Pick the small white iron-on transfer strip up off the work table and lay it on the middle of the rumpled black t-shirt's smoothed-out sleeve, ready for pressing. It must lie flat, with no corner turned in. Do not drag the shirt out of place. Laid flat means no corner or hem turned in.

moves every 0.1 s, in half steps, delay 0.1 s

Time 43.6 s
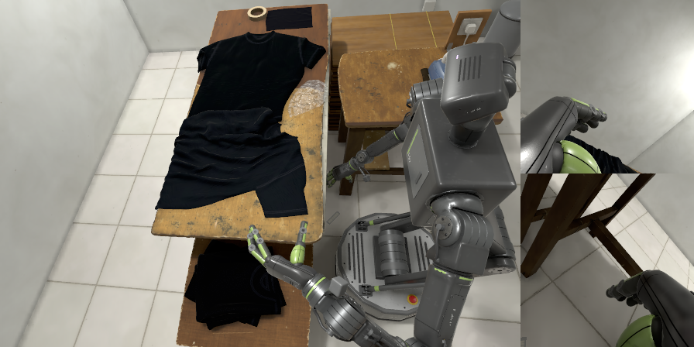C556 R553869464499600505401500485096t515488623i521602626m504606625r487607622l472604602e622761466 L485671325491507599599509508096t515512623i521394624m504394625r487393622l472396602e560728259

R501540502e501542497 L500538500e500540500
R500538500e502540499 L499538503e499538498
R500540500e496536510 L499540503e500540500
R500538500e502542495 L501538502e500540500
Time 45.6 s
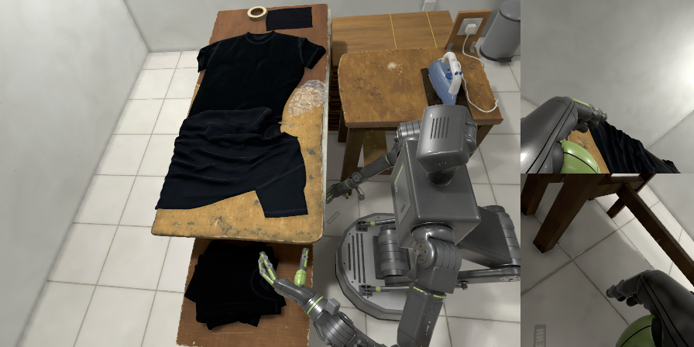C556 R553914464499600505401499485096t515488623i521602625m504606625r487607622l472604602e621806467 L485716324491507599599509508096t515512623i521394624m504394625r487393622l472396602e560773259

R502542499e500542500 L498540501e500542500
R499542503e500544496 L498542501e500542500
R500542500e502544495 L499540503e500542500
R500542500e498542501 L498542501e500542500
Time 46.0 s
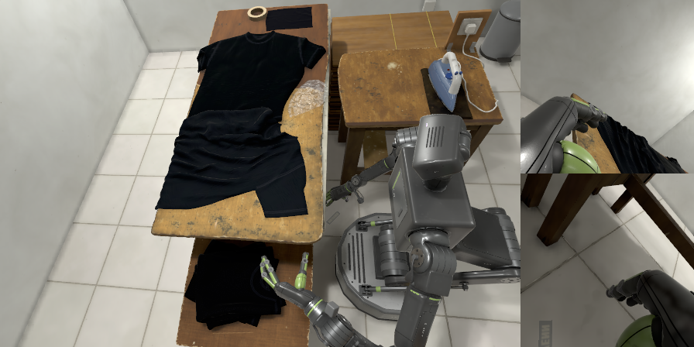C556 R553923464499600505401499485096t515488623i521602625m504606625r487607622l472604602e622815466 L485725324491507599599509508096t515512623i521394624m504394625r487393622l472396602e560782259

R500540500e501542497 L498540501e500540500
R498540501e499540503 L498540501e500540500
R500538500e500540504 L498538501e498540501
R499538503e497538510 L499538503e500540500
